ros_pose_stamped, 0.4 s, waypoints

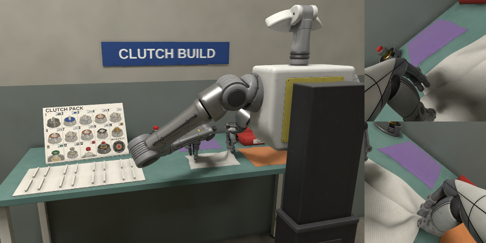R 477 55 52, -1 0 -100, 100 0 -1, 1, tips 17 42 134, 26 59 136, 7 60 135, -11 47 60. L 483 258 39, 0 0 -100, -100 0 0, 46, tips 13 -20 134, 26 -82 135, 7 -82 135, -11 -44 71. Base. Camera -825 635 564, 94 -23 -25, -24 -97 0
right_pose: {position: {x: 0.4772, y: 0.0549, z: 0.0523}, orientation: {x: -0.709, y: -0.705, z: 0.003, w: 0.001}}
right_gripper: {position: 0.0009}
right_thumb: {thumb_x: 0.0172, thumb_y: 0.0422, thumb_z: 0.1341}
right_index: {index_x: 0.0260, index_y: 0.0589, index_z: 0.1358}
right_middle: {middle_x: 0.0066, middle_y: 0.0599, middle_z: 0.1354}
right_ring: {ring_x: -0.0112, ring_y: 0.0469, ring_z: 0.0603}
left_pose: {position: {x: 0.4828, y: 0.2578, z: 0.0395}, orientation: {x: 0.706, y: -0.708, z: -0.001, w: 0.002}}
left_gripper: {position: 0.0457}
left_thumb: {thumb_x: 0.0135, thumb_y: -0.0198, thumb_z: 0.1343}
left_index: {index_x: 0.0258, index_y: -0.0816, index_z: 0.1355}
left_middle: {middle_x: 0.0068, middle_y: -0.0817, middle_z: 0.1354}
left_ring: {ring_x: -0.0111, ring_y: -0.0437, ring_z: 0.0710}
base: {forward: 0.0000, left: 0.0000, turn_left: 0.000}

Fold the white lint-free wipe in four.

right_pose: {position: {x: 0.4770, y: 0.0550, z: 0.0524}, orientation: {x: -0.709, y: -0.705, z: 0.003, w: 0.001}}
right_gripper: {position: 0.0000}
right_thumb: {thumb_x: 0.0182, thumb_y: 0.0533, thumb_z: 0.1312}
right_index: {index_x: 0.0247, index_y: 0.0531, index_z: 0.1338}
right_middle: {middle_x: 0.0062, middle_y: 0.0541, middle_z: 0.1327}
right_ring: {ring_x: -0.0111, ring_y: 0.0470, ring_z: 0.0603}
left_pose: {position: {x: 0.4832, y: 0.2564, z: 0.0374}, orientation: {x: 0.707, y: -0.708, z: 0.000, w: 0.002}}
left_gripper: {position: 0.0456}
left_thumb: {thumb_x: 0.0135, thumb_y: -0.0200, thumb_z: 0.1342}
left_index: {index_x: 0.0257, index_y: -0.0811, index_z: 0.1350}
left_middle: {middle_x: 0.0068, middle_y: -0.0818, middle_z: 0.1354}
left_ring: {ring_x: -0.0111, ring_y: -0.0437, ring_z: 0.0711}
